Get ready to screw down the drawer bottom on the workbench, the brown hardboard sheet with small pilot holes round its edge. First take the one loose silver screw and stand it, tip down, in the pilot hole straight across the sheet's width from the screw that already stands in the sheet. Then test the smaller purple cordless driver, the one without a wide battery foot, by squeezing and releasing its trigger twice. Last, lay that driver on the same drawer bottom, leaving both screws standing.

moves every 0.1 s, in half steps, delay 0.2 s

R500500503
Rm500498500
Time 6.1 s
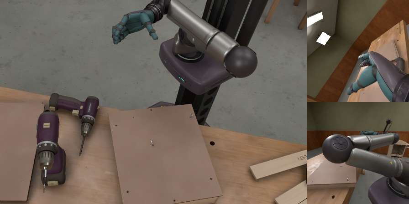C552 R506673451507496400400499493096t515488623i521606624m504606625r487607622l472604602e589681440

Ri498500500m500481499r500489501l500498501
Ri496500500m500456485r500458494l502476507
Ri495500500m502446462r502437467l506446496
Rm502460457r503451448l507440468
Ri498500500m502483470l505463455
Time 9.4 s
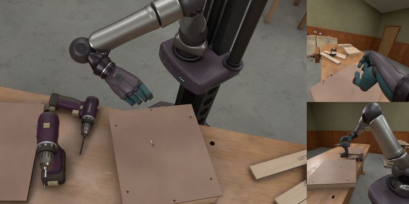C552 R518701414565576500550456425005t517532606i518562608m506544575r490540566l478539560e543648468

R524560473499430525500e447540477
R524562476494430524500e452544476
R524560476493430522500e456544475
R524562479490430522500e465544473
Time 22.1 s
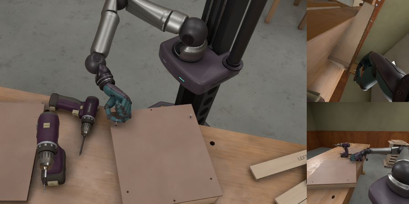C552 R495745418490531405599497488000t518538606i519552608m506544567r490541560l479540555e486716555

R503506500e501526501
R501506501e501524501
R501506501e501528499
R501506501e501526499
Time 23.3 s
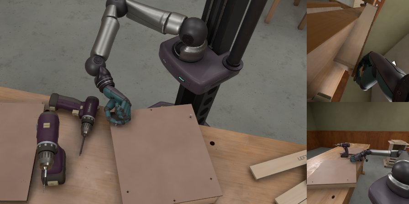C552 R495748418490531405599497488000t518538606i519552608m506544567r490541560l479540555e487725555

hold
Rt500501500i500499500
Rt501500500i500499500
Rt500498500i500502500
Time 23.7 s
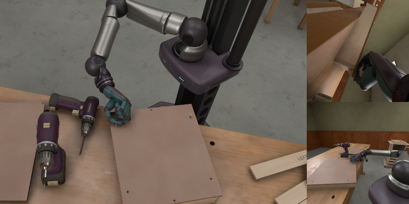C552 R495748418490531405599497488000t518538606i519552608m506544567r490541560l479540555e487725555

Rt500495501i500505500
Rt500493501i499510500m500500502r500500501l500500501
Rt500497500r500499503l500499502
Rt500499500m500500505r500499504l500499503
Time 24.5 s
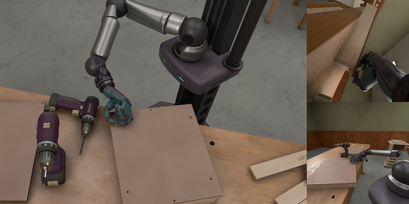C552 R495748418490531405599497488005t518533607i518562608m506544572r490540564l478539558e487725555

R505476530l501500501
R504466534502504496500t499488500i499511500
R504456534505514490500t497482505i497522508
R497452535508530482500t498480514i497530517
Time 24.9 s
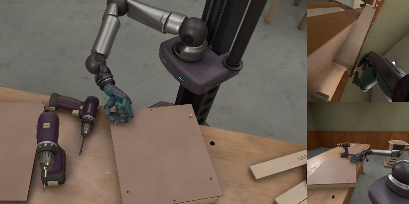C552 R495747420490531405599497488005t518532607i518562608m506544574r490540566l479539559e488724558

R491450538514544474500t498474516i498525515
R482456540517554468500t501479511i500513507
R474462540519560464500t501485504i501505501
R467472541518562463500t500495501
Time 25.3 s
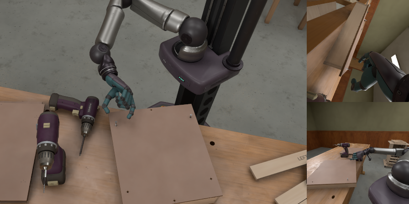C552 R495740426481536409596490476046t515508621i515595625m506544574r490540566l479539560e492717565

R460478539518564463500t499498500
R457486539518564463500
R451492536519564464500
R450498534519562464500
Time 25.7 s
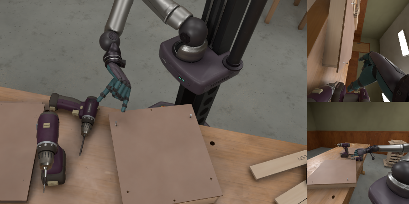C552 R489735433461550423580476445063t515493625i515600626m506544574r490540566l479539560e500701572

R447502531519562464500
R448506528519564464500
R445512525520564463500
R445518520520564463500
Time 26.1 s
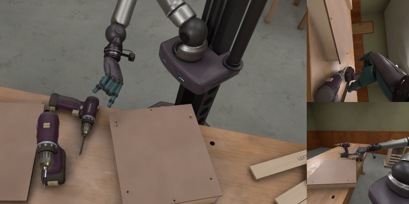C552 R481735438451565441555471422063t515493625i515600626m506544574r490540566l479539560e509680571

R445524517520564463500
R450528513516556470500
R456530508511540479500
R467526505506524489500
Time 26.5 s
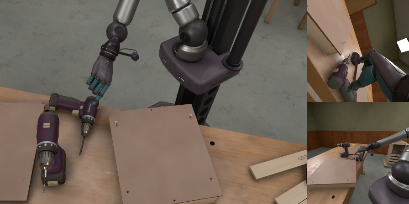C552 R471739443451582470514474405064t515493625i515600626m506544574r490540566l479539560e516658557

R480518505503512495500
hold
hold
hold
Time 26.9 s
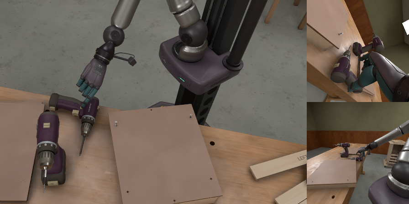C552 R466744445455588483494478403064t515493625i515600626m506544574r490540566l479539560e517651546

hold
Ri500501500
Rt500499499i500502499
Rt500497499i500504499
Rt500495498i500505498
Ri500506498
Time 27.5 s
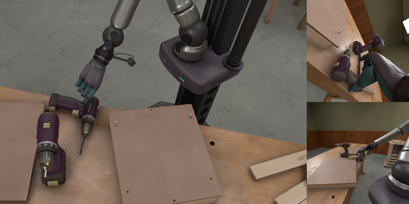C552 R465744445455588484493478403063t515493624i515599626m506544574r490540566l479539560e517651546

hold
Rt500499500
hold
hold
hold
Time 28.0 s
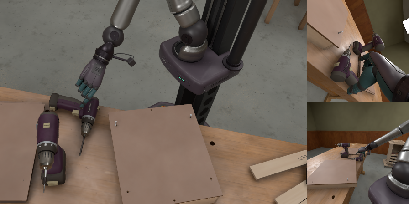C552 R465744445455588483493478403070t515488623i515603624m506544574r490540566l479539560e517651546

R493512498500498500500t500510502i500495501
R485526498
R476540494500496500500t500508501i500496500
R472548493t500504500
R472552490
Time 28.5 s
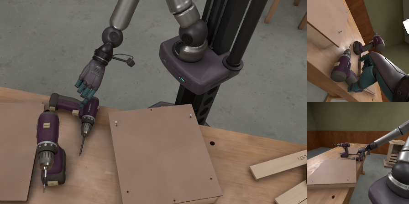C552 R464746444455588483494478403060t515495624i515597626m506544574r490540566l479539560e515653546

R475552490
R479544492
R485534495
R490522498t500503500
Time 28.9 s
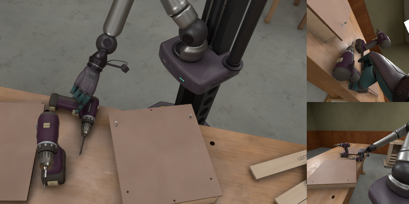C552 R460752443456588483495478403054t515499625i515593627m506544574r490540566l479539560e507660545

Rt500517501i500491501m500500498r500500498l500500498
Rt500499500i500504498m499500500r500500501l500500501
Rt500501500i500501498m500500501r500500501l500500501
Rt500506499i500514497m500500501r500500501l500500501
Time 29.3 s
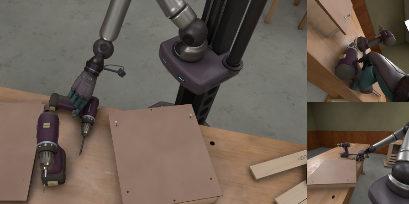C552 R457758442456588483495478403047t515505625i516590628m506544574r490540565l479539559e503664545

Rt500508499
Rt500509499
Rt500502500i500497501
Rt500511499i500485503m500500498r500500498l501500498
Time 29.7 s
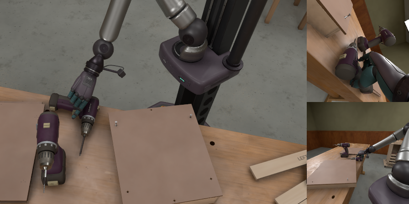C552 R457758442456588483495478403046t515511625i515600625m506544574r490540566l478539560e502664545

Rt501524496i500471503m500500497r500500497l501500497
Rt503537490i502460498m500500497r500500497
Ri502466497m500500497r500500497l501500497
Rt502536488i503470494m500500497r500500497
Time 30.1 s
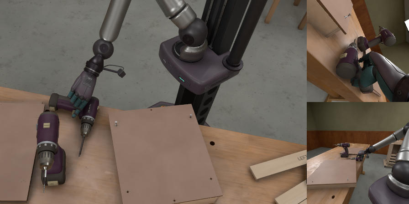C552 R457758443456588483495478403035t516516624i515589628m506544572r490540564l479539558e502664545

Rt502537487i503471493m500500497r500500497l501500498
Rm500500497r500500497l500500498
Rt501527492i501477497
Rt501508499i500491501m500500501r500500501l500500501
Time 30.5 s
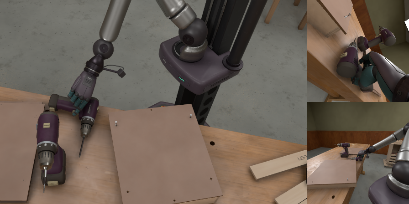C552 R457759442456588483495478403027t516520624i516582627m506544569r490540561l479539555e502664545

Rt500497500i499500501
Rt501495500i500501501
Rt500497500i500500501
hold
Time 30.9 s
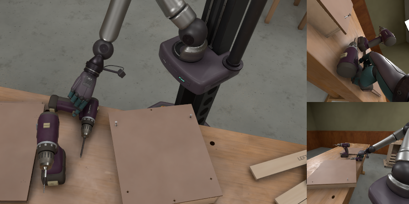C552 R457759442456588483495478403032t516518624i515586628m506544568r490540561l479539555e502664545

Rt499507500i500504499m500500505r500501505l500500504
Rt500523496i500487500m500500503r500501503l500500502
Rt502536490i502469498m500500499r500501499l500501499
Rt503539487i503464496
